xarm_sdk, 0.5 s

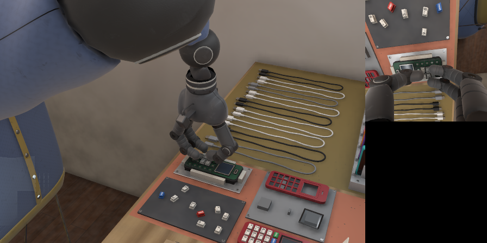R 485 251 32, 5 9 -99, -97 25 -3, 8, tips 0 -16 159, 15 15 161, -15 14 160. Camera 709 -463 573, -31 80 -52, 93 37 1
arm.set_servo_cartesian([484.6, 251.5, 32.5, -178.5, 5.8, -104.6])
arm.set_gripper_position(47)
arm.move_thumb(0.0, -16.5, 158.8)
arm.move_index(15.2, 15.2, 160.8)
arm.move_middle(-15.2, 13.6, 159.6)

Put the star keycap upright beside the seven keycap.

arm.set_servo_cartesian([531.1, 172.8, 36.7, -179.5, 1.6, -89.2])
arm.set_gripper_position(44)
arm.move_thumb(0.0, -15.5, 158.8)
arm.move_index(15.2, 14.2, 159.8)
arm.move_middle(-15.2, 13.8, 160.3)
